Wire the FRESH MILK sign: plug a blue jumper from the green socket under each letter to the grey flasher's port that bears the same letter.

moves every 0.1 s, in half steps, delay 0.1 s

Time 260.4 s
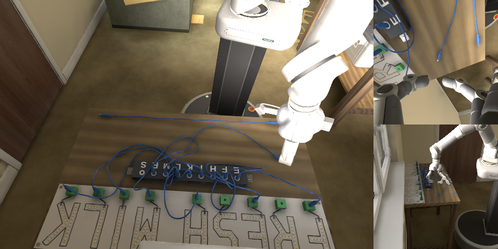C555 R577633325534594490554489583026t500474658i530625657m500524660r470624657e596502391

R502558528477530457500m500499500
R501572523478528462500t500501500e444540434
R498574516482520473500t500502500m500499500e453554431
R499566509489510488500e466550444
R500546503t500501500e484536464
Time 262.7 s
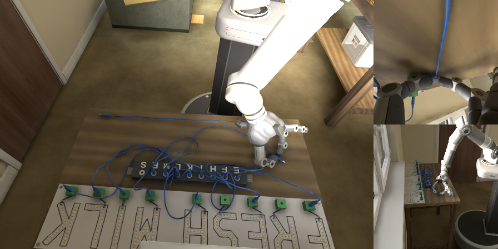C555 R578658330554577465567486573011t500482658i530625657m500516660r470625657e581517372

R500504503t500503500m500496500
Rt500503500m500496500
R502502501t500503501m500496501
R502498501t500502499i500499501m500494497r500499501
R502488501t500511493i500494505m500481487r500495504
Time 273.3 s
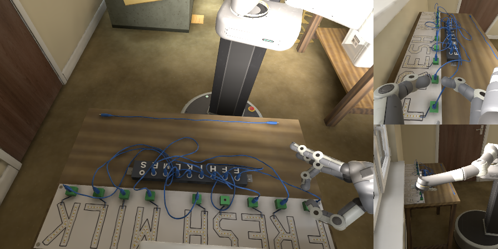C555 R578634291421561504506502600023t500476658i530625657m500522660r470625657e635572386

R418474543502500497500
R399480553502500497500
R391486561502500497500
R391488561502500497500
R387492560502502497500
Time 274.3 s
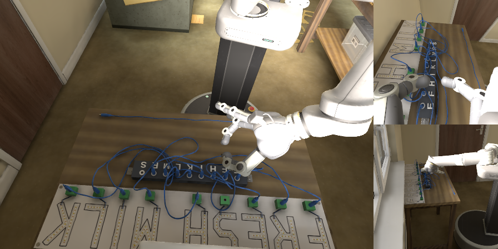C555 R521626323426567506506497600022t500476658i530625657m500522660r470625657e634550388

R387502560503500495500
R387504560e439452457
R387506560502500497500
R390508559503502495500
R387508560503502495500
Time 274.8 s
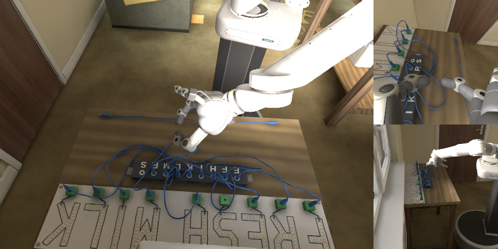C555 R490628340428569509506493600022t500476658i530625657m500522660r470625657e616538376

R388510558502500494500
R387512560502500494500
R390516559503500495500
R391520558503500495500
R392524556502500494500
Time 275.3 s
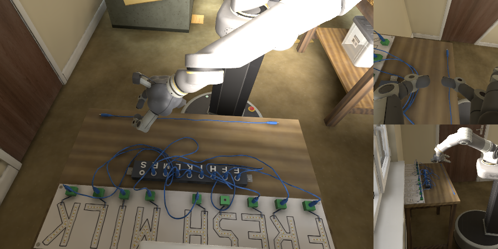C555 R462631355432572511506490599022t500476658i530625657m500522660r470625657e591529367

R393532554502500494500
R399542553503500492500
R416556543503500492500
R434568532503500495500
R460566518502500497500
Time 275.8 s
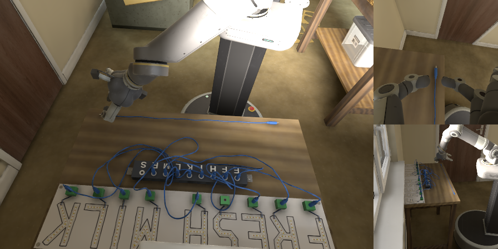C555 R434642370437576514506486599022t500476658i530625657m500522660r470625657e554526364

R485556507
R499532502
hold
hold
R501500498
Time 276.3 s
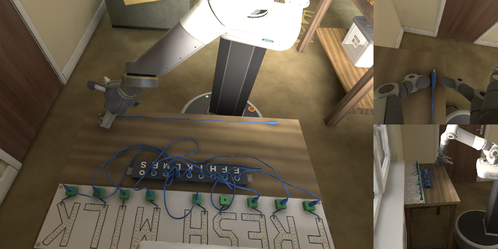C555 R429654373438577515506485599022t500476658i530625657m500522660r470625657e544533362

hold
hold
R500510500t500504500m500495500
R501518498
R501520498t500504500m500495500
R500516500t500504500m500495500
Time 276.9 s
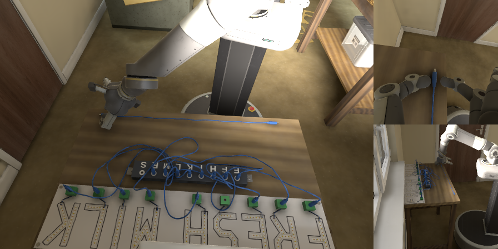C555 R429656373438577515505485599017t500478658i530625657m500519660r470625657e543534361

R499510502m500495500
R500506500t500503500m500495500
Rt500503500m500495500
R502506501t500504500m500495500
Rm500495500
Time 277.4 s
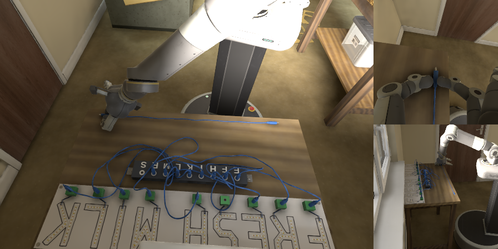C555 R429658372438577515506485599006t500483658i530625657m500512660r470625657e543536361

Rt500499501m500499500
R500502503t500507496i500498502m500486491r500497503
R500498503t500515490i500495505m500474480r500493506
R499490502t500522484i500491508m500466470r500493506
R499478502t500521485i500491507m500468473r500492506
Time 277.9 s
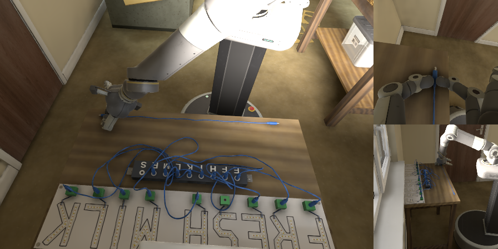C555 R429658373438577515505485599003t500484658i530622660m500510660r470621660e543535361

R500470500t500520487i500492506m500470477r500492506
R500466500t500517489i500492506m500474482r500492506
R500468500t500514492i500492505m500479487r500492505
R500472500t500512492i500492505m500481488r500492505e506480509
R500484500i500493505r500492505e500486507
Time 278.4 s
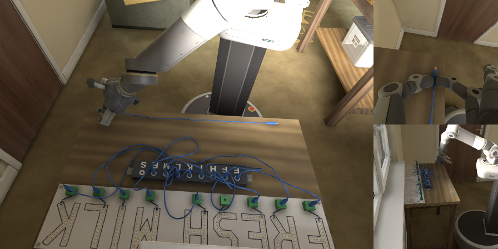C555 R429651373438577515505485599003t500484659i530610668m500510661r470611668e545530363

Ri500493504r500492505
Ri500495503r500492504
Ri500499500r500495502
R501496498i500499500r500497501
R503474485500502497500r500496502
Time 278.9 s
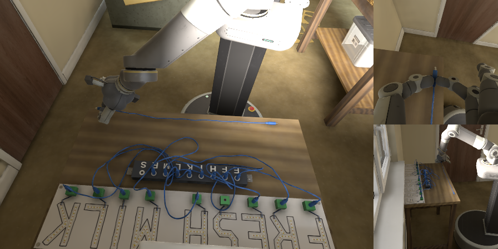C555 R429649373438577515505485599003t500484659i530601674m500510661r470599675e545529364

R507450469498504489500i500497501
R522434445496510475500t500513491i500497501m500480486e493442534
R535430429492514463500i500496501e464426555
R542438422491518454500t500515490i500496502m500476484e444436559
R550450422488520450500t500518488m500473480e437464544
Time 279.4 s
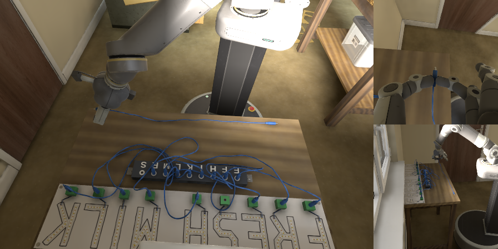C555 R436634359457589515511488599003t500484659i530597675m500510661r470595677e541514374

R551464424487518449500t500520486m500470477e438490529
R553476428485516448500t500522484m500467473e432508520
R550486432484516447500t500524482m500465470
R548494436481516447500
R547502440481516447500
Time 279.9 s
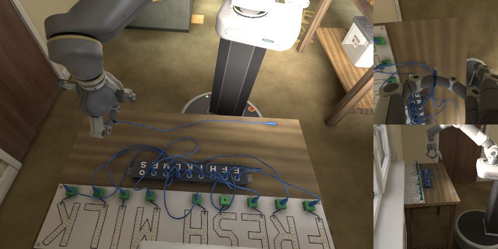C555 R451626339505600506523493597003t500484659i530595677m500510661r470595677e524516379

R544508445478516448500
R538514449477516449500
R536520452477516449500
R532528454474514450500
R527534458471514450500
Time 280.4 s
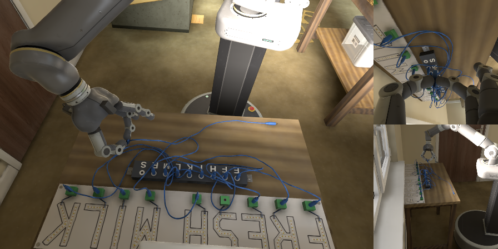C555 R464629323549586484535497593003t500484659i530595677m500510661r470595677e504531382

R521542466473514454500
R516548474476512461500
R510552482484508474500
R504548491491504489500
R503530495t500522483i500499500m500466472r500499500
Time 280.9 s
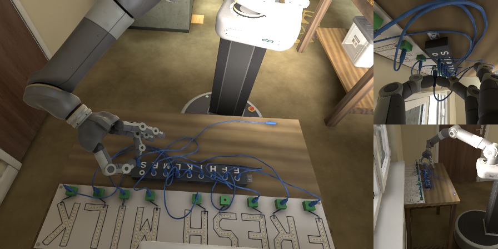C555 R468641316571561464544502590003t500484659i530595677m500510661r470595677e492550385

R501510498t500520485m500469476
R500502500500500500500t500517487i500496502m500473480r500496501
Rt500514490i500494502m500478485r500494502
Rt500512492i500496501m500481488r500496501
Ri500500499r500501500
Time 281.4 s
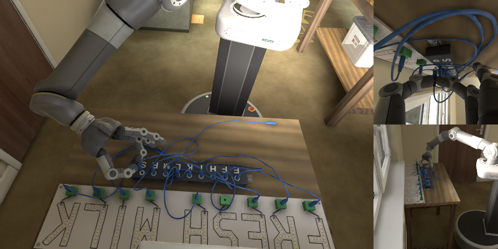C555 R469644315571560463544502590003t500484659i530590678m500510661r470590678e491551385

R499506502
R499514502501500498500i500504499r500504499
R500516500
R500514500
R500510500i500501499r500501499
